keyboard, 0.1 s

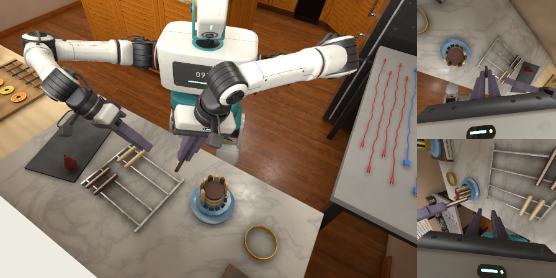R -160 575 436, 61 79 -5, -66 54 52, 27. L -37 520 368, -32 95 5, -93 -31 -19, 9. Base. Camera 1618, 4 77 63, 100 -5 0

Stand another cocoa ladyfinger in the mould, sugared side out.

R> a4 f4 w2 k5 q9 j2 L> d5 s8 i1 q4 l2 x2
